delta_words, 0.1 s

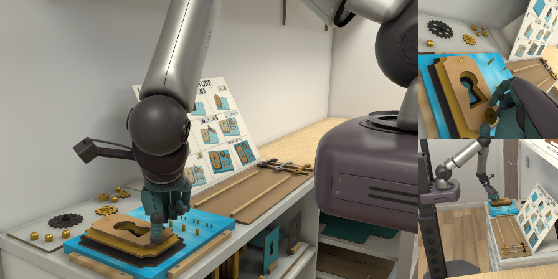R -85 299 613, 0 100 0, -5 0 100, 18, tips 17 24 107, 17 70 108, 6 43 74, -10 41 66, -21 39 59. Base. Camera 346, 0 22 98, 100 0 0

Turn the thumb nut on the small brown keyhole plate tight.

R near 1 ccw 41 open 1t500499500i500501500m500500500r500500499l500500500 B500500500
